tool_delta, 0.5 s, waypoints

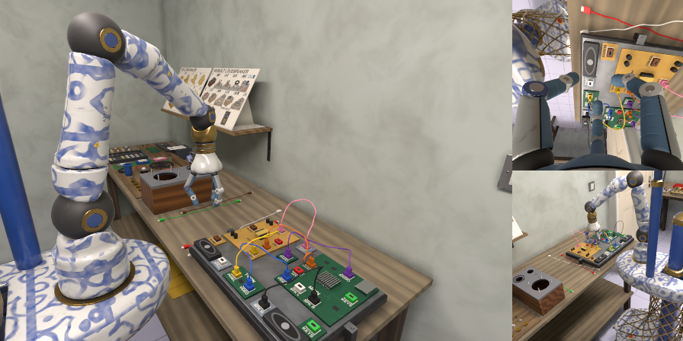R -134 377 806, 6 100 -8, 97 -4 24, 53, tips 0 -39 147, 28 16 147, -28 16 147. Base. Camera 588, 1 33 95, 100 -2 0

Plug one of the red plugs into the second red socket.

R585439572500499468499t500500500i500500500m501500500 B500500500
